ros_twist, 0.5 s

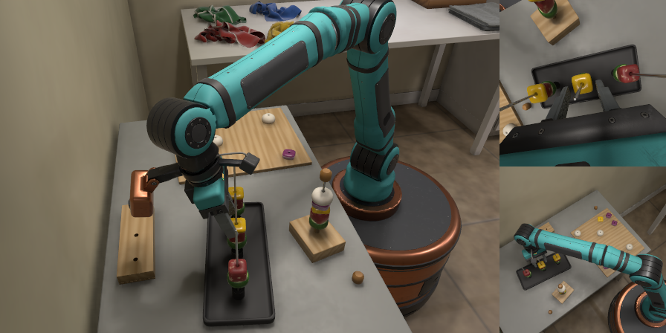R 484 635 118, -31 -5 -95, -15 99 0, 48. Camera 397 1142 660, 8 -78 -63, -100 -9 0

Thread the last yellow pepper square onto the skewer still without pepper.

twist: {linear: {x: 0.101, y: -0.164, z: 0.006}, angular: {x: 0.00, y: 0.01, z: 0.32}}
gripper: {position: 0.048}
